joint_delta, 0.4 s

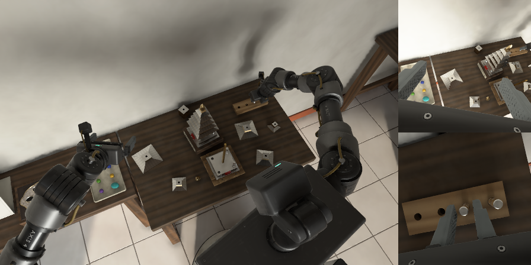R joints 75 51 -119 65 -31 -6 -54, 595 -554 836, 35 -11 -93, -29 -96 1, 25. L joints 103 47 -67 121 -72 -4 -54, 553 163 1317, 55 -52 -65, -69 -73 0, 110. Torso joints 849. Base. Camera 73 197 2095, 38 -28 -88, -62 -79 -2

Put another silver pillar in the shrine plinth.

R497498500496503501500475 B500500500
